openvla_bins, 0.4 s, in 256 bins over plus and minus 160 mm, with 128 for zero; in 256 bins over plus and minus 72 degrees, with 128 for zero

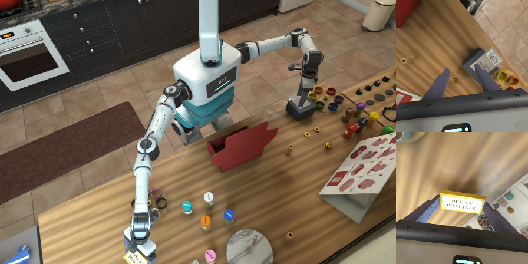R -243 522 1028, -17 80 57, 77 47 -43, 119. L 535 -171 1319, 9 60 79, 16 -80 58, 72. Base. Camera 1166, -7 -60 -80

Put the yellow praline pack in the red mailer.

123 90 77 128 128 128 234 128 128 128 128 128 128 143 128 128 128
